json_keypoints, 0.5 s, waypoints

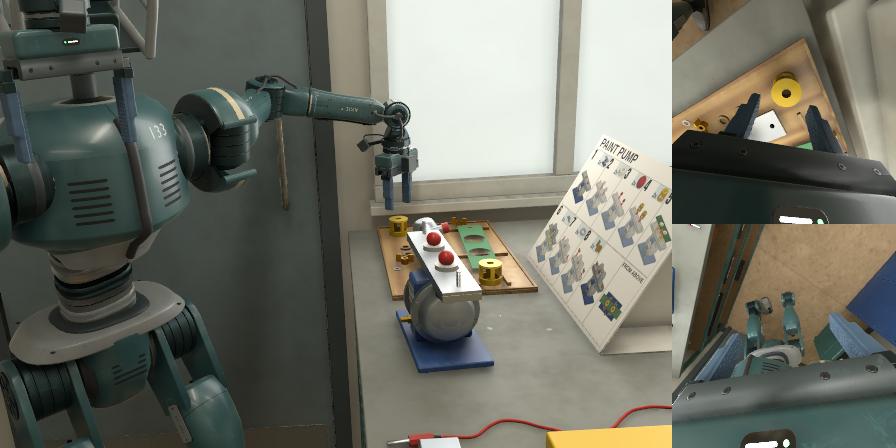R 319 -148 426, 0 0 -100, 0 -100 0, 110. L 29 720 93, 0 0 -100, -8 100 0, 59. Base. Camera 1057 -465 558, -69 65 -31, 70 71 -6
{"right": {"points": [319.3, -148.1, 545.6, 319.3, -83.0, 425.6, 319.2, -213.0, 425.5]}, "left": {"points": [28.5, 720.5, 212.8, 25.9, 759.8, 92.7, 32.1, 681.0, 92.8]}, "base": [0.0, 0.0, 0.000]}

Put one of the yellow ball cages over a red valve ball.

{"right": {"points": [319.6, -148.2, 545.5, 319.6, -83.1, 425.5, 319.5, -213.1, 425.4]}, "left": {"points": [26.3, 722.2, 149.2, 23.6, 761.7, 29.2, 29.8, 682.8, 29.2]}}
